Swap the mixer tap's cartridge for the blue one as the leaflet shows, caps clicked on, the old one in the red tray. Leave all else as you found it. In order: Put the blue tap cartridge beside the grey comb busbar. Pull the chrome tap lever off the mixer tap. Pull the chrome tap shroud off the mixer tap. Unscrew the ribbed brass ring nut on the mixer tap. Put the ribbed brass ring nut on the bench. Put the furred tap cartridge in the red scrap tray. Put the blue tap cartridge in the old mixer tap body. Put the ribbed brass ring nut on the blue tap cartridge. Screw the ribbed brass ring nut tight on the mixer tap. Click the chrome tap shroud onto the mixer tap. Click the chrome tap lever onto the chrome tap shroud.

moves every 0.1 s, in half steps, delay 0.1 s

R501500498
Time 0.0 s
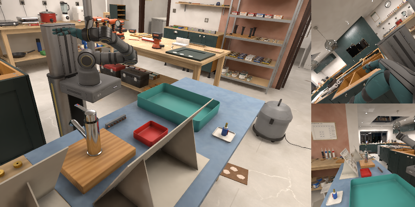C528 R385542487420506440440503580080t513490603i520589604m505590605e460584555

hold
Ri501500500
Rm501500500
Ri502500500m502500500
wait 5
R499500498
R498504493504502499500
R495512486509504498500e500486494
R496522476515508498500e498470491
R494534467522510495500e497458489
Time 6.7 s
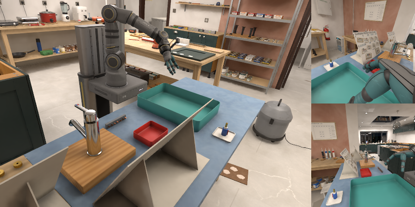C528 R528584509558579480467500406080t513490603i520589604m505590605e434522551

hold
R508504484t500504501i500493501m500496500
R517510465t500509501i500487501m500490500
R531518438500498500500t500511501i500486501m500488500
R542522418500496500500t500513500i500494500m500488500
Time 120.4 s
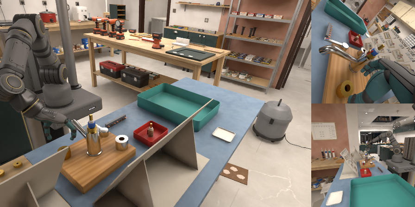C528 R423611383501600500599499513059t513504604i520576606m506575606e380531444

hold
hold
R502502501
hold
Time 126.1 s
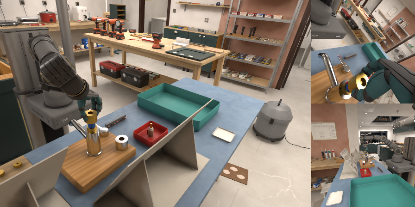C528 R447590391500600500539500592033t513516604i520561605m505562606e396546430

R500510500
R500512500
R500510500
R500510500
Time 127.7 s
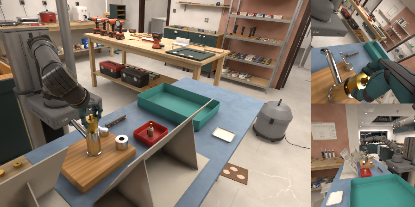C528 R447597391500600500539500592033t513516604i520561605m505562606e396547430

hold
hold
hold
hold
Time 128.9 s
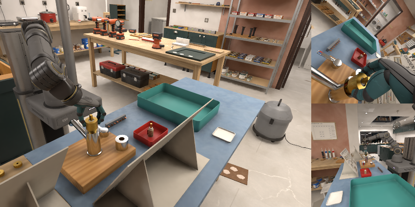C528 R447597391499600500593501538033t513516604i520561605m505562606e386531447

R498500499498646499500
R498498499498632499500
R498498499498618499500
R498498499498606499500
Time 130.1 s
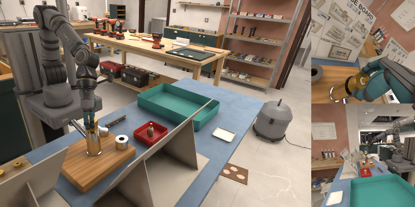C528 R447597391501600502493502400033t512517604i521562605m506563605e391525464

R498496499499650504500
R498498499499650502500
R498498499499648502500
R498498501499636502500
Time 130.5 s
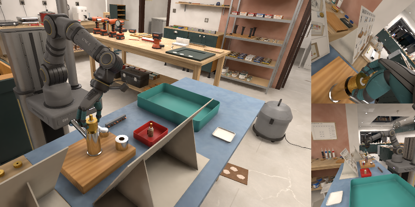C528 R447597390501600501420501441033t512516604i520562605m506562605e407535453

R498498501499612502500
R498498501499578502500
hold
R499498502500516500500t503523493i498490498
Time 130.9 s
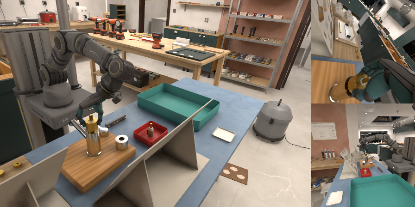C528 R447597390500600500400500495033t512516604i520562605m506562605e414543446

hold
hold
hold
R498498501500494500500t501513498i499494499m499492498
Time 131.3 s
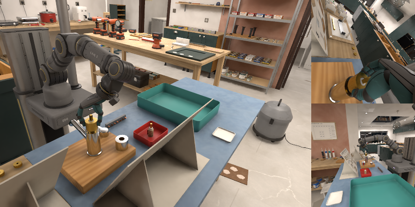C528 R447597390500600500400500502033t513516604i520562605m506562605e415545445

R498498499500488500500t500501500i500499500m500499500
R500498500500476500500t500499500i500501500m500501500
R500498500500462500500t499499500i500502500m501502500
R500498500500442500500t499499500i500502500m500502500
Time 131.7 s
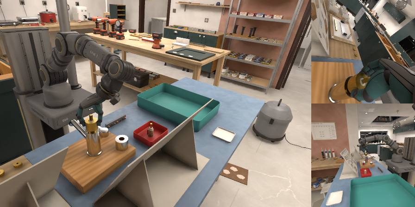C528 R447597391500600500400500496036t514514605i520563605m506563606e414544446

R500498500500422500500t499498500i500503500m500503500e455448536
R500498500500394500500t499494500i500505500m500505500
R500498500500372500500t499495500m500504500
R498498499500356500500t500497500i500502500
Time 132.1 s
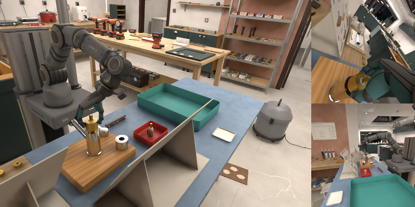C528 R447597391500600500410500457042t513512605i520566605m506567606e408536451

R500498500500350500500m499500500
R498498499500348500500t500501500
R500498500500352500500
R498498499501368498500
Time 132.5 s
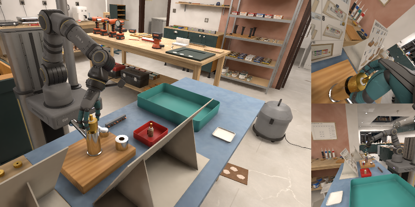C528 R447597391500600501473501404047t513509605i520569605m506569606e393526462

R500498500499386498500
R499498498499400498500
R499498496499408498500
R500496494501412498500
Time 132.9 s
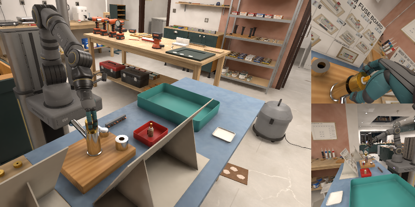C528 R447597391499600501543501410046t513510605i520568605m505569606e385523468

R500498494501412498500
R502498494501404498500
R501498496501384498500
R503498497501364498500
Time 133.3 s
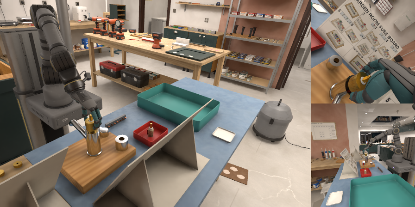C528 R447597391499600500582501442046t513510605i520568605m505569606e384524465

R503498497501350498500
R502498499501346496500
R501498498502346499500
R496500499502358501500
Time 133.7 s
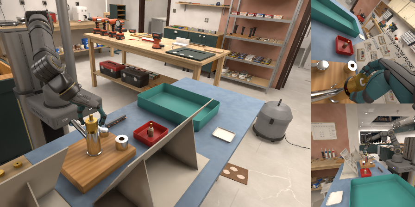C528 R447597391500600499595500530046t513510605i520568605m505569606e388532444

R497502497502382501500
R496502499502416501500
R498502499502452501500
hold
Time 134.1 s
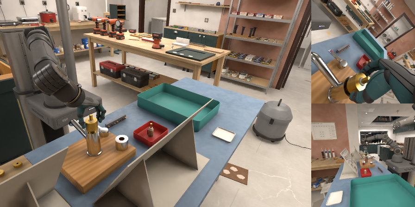C528 R447597390501600500561500579046t513510605i520568605m505569606e392541434

hold
R498500499499500502500
hold
Rt500502500i500498500m500498500
R500500500500502500500t500505500i500495500m500495500
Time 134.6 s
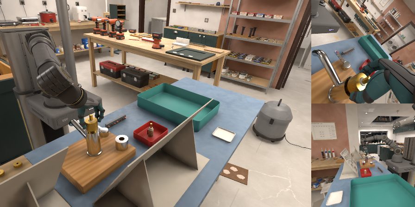C528 R447597391500600500554500584045t513510605i520568605m505568606e394543432

Rm500495500
R500498500500504500500t500505500i500495500m500494500
R500498500500504500500t500504500i500495500m500495500
R500498500500506500500t501511498i499495499m500494498
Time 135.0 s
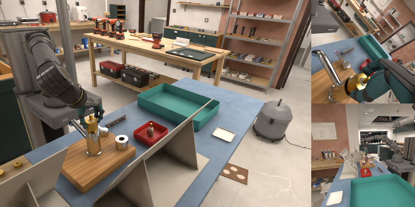C528 R447597391500600500555500584037t513514605i520563605m505563606e394543433

R501500498500510500500t502528492i498487497m500487495
R501500498500530500500t505541482i497481494m499480491
R501498498500558500500t505541482i498480494
R502498501500594500500t504541482i498478493m499478491
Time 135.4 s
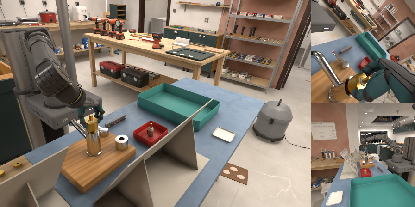C528 R447597391500600500563500578032t513517604i520562605m505562605e393542433

R502498501500622500500t503538484i498479494m500479492
R502498501500640500500t502535486i497482495m500481493
R500500500500648500500t502529490i497486496m500485495
R501500498498646499500t502521494i498490498m500489497
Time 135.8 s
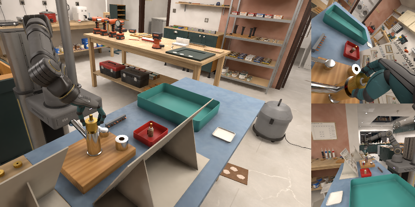C528 R447597391499600501598501520032t512516605i520561605m505562605e387531446

R499500498498640499500t502515497i499493499m500492498
R499500498498626499500t502511498i500496499m500494498
R498500499500612500500t502509499m500494499
R498500499500600500500t501512498i499494499m500492498
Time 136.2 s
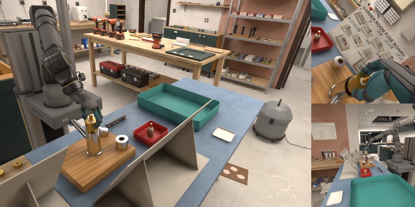C528 R447597391500600501578501438034t512516604i521563605m506563605e384523466

R500500500500594500500t502519495i498489498m499487496
R500500500498592501500t503530490i498483496m499482494
R501500498498594501500t504536486i497479495m499478492
R499500498498600501500t505536485i497479494
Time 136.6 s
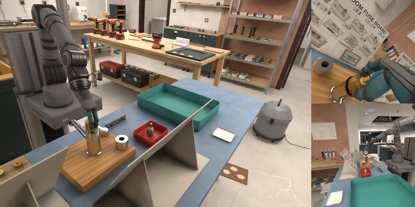C528 R447597391501600501542501409032t512518604i521562605m505564606e384523468

R499500498499618502500t505535486i497480494
R499500498499634504500t504531488i498482495m499481493
R499500498499646504500t503527491i498484496m500483495
R499500498499652504500t502522494i499487497m500486496
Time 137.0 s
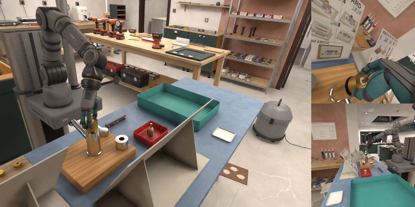C528 R447597391501600501475502403032t513517604i520562605m505563605e391525465

R499500498499652504500t501518496i499490498m500489497e596566424
R498500499499646504500t500515497i499492499m499491498
R500500500499622502500t500512498i498493499m500492498
R499500502501592502500t501511498i499495499m500493498
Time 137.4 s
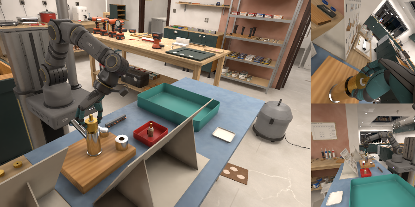C528 R447597390501600500407500463034t512516605i521562606m505563606e409537450

R499500502502552501500t501514497i499493498m500492497
Rt502520496i499490498m499489497
R499500502500506500500t502525493i498487497m499486495
Rt503532489i497484496m499483494
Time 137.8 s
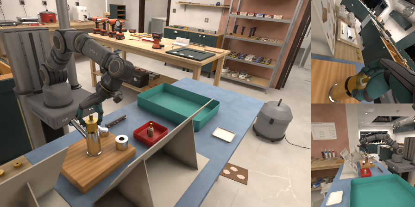C528 R447597390500600500401500486033t513516605i521562605m505562605e413542447

Rm500483494
R500498500500500500500
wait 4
R500500500500500500500
hold
hold
hold
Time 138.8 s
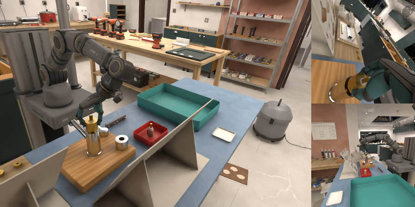C528 R447597390500600500401500486032t513517605i520562605m505562605e413542447

R500500500500494500500t501521495i499489498m500489497
R500500500500486500500t500505499i500497499m500497499
R500500500500474500500t500499500i500501500m500501500
R500500500500460500500t500499500i500501500m500501500
R500500500500442500500t499498500i500502500m500502500
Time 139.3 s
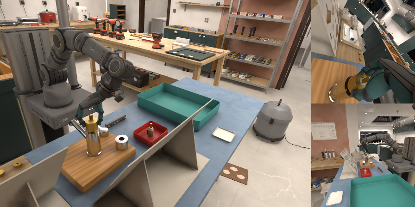C528 R447597391500600500403500474036t514515605i521564605m505564606e411540449

R498498499500424500500t499498500i500502500m500502500
R499498498500400500500t499493500i499506500m500507500
R499498498500378500500t500495500m500505500
R500498500500362500500t500497500i500503500m500502500
